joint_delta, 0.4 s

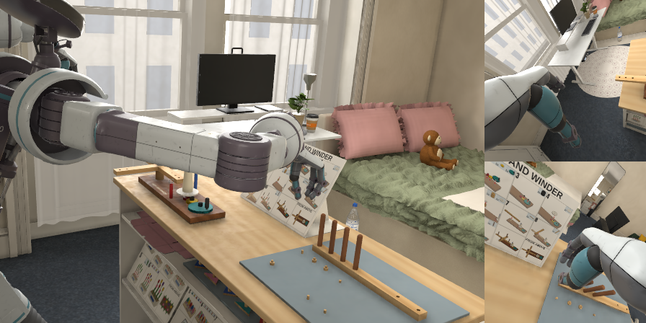R joints 104 72 -86 106 56 -66 59, 736 -455 186, -1 0 -100, 95 -30 -1, 24, tips 21 36 153, 34 80 155, 9 81 154. L joints 71 119 -40 130 80 -67 61, 453 576 382, 0 0 -100, -82 -57 0, 119, tips 21 14 152, 30 -130 154, 6 -130 154. Torso joints 487. Base. Camera -526 -1398 755, 68 67 -29, 71 -70 7

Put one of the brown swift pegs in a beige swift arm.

R499533490444527556430499t500500500i500500500m500500501 L499500500499499500500500 B500500500
